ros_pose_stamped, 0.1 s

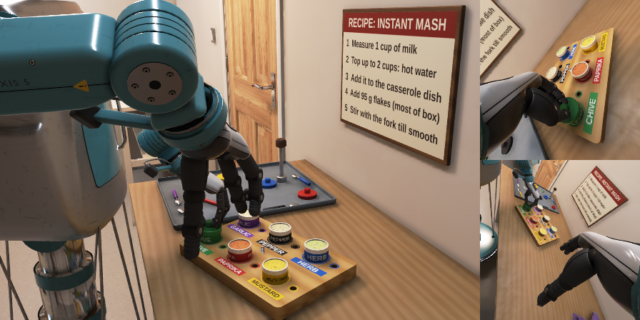R 374 -451 303, 0 0 -100, 50 87 0, 96, tips 15 -12 123, 21 106 124, 4 106 125. L 327 41 78, 0 -3 -100, -100 8 0, 9, tips 15 -33 124, 23 -57 125, 6 -57 124. Base. Camera 394 -923 530, 1 95 -31, 100 -2 -5
right_pose: {position: {x: 0.3741, y: -0.4506, z: 0.3035}, orientation: {x: 0.259, y: 0.966, z: 0.000, w: 0.002}}
right_gripper: {position: 0.0960}
right_thumb: {thumb_x: 0.0151, thumb_y: -0.0120, thumb_z: 0.1231}
right_index: {index_x: 0.0212, index_y: 0.1057, index_z: 0.1242}
right_middle: {middle_x: 0.0041, middle_y: 0.1063, middle_z: 0.1253}
left_pose: {position: {x: 0.3268, y: 0.0410, z: 0.0779}, orientation: {x: 0.680, y: -0.733, z: 0.008, w: 0.010}}
left_gripper: {position: 0.0090}
left_thumb: {thumb_x: 0.0154, thumb_y: -0.0329, thumb_z: 0.1236}
left_index: {index_x: 0.0230, index_y: -0.0572, index_z: 0.1248}
left_middle: {middle_x: 0.0057, middle_y: -0.0565, middle_z: 0.1241}
base: {forward: 0.0000, left: 0.0000, turn_left: 0.000}

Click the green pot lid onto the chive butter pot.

right_pose: {position: {x: 0.3753, y: -0.4510, z: 0.3026}, orientation: {x: 0.259, y: 0.966, z: -0.001, w: 0.002}}
right_thumb: {thumb_x: 0.0150, thumb_y: -0.0120, thumb_z: 0.1231}
right_index: {index_x: 0.0212, index_y: 0.1056, index_z: 0.1243}
left_pose: {position: {x: 0.3252, y: 0.0416, z: 0.0709}, orientation: {x: 0.680, y: -0.733, z: 0.003, w: 0.012}}
left_gripper: {position: 0.0000}
left_thumb: {thumb_x: 0.0174, thumb_y: -0.0572, thumb_z: 0.1146}
left_index: {index_x: 0.0210, index_y: -0.0465, index_z: 0.1208}
left_middle: {middle_x: 0.0053, middle_y: -0.0483, middle_z: 0.1196}
base: {forward: 0.0001, left: -0.0001, turn_left: 0.000}
